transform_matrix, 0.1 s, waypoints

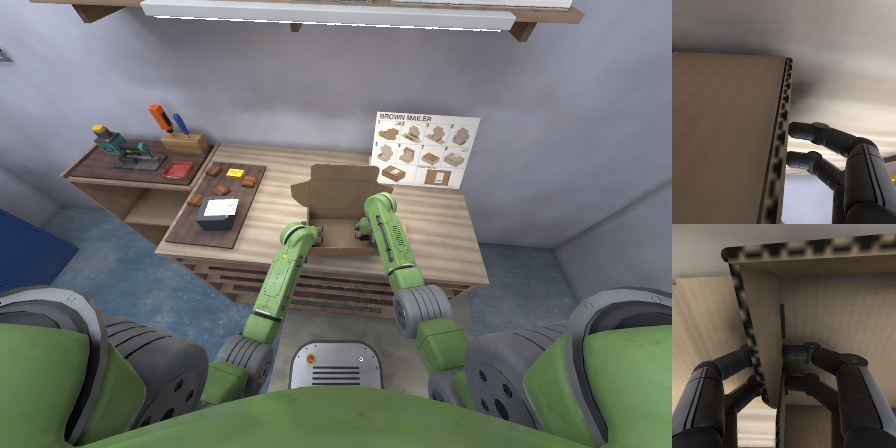R 538 -122 6, 20 1 -98, -1 100 1, 0, tips 19 -9 128, 18 4 127, -18 6 129, -18 -8 130. L 529 115 31, 57 0 -82, -1 100 -1, 5, tips 18 10 126, 18 -10 127, -18 -12 129, -18 9 128. Base. Head 0 57. Camera 73 11 776, 56 0 -83, 0 -100 1
right matrix: -0.980 -0.011 0.200 0.538 -0.009 1.000 0.011 -0.122 -0.200 0.009 -0.980 0.006; gripper: 0.000; thumb: 0.019 -0.009 0.128; index: 0.018 0.004 0.127; middle: -0.018 0.006 0.129; ring: -0.018 -0.008 0.130
left matrix: -0.822 -0.011 0.570 0.529 -0.013 1.000 0.001 0.115 -0.570 -0.006 -0.822 0.031; gripper: 0.005; thumb: 0.018 0.010 0.126; index: 0.018 -0.010 0.127; middle: -0.018 -0.012 0.129; ring: -0.018 0.009 0.128
base: 0.000 0.000 0.000
head: 0.002 0.995

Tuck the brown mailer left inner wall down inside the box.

right matrix: -0.984 -0.009 0.178 0.535 -0.008 1.000 0.007 -0.123 -0.178 0.006 -0.984 -0.011; thumb: 0.019 -0.004 0.127; index: 0.018 -0.004 0.125; middle: -0.018 -0.005 0.124; ring: -0.018 0.004 0.124
left matrix: -0.781 -0.017 0.624 0.534 -0.012 1.000 0.013 0.117 -0.625 0.002 -0.781 0.032; gripper: 0.000; thumb: 0.019 0.005 0.123; index: 0.018 0.003 0.117; middle: -0.018 0.007 0.114; ring: -0.018 -0.005 0.116
base: 0.000 0.000 0.001
head: 0.001 0.993
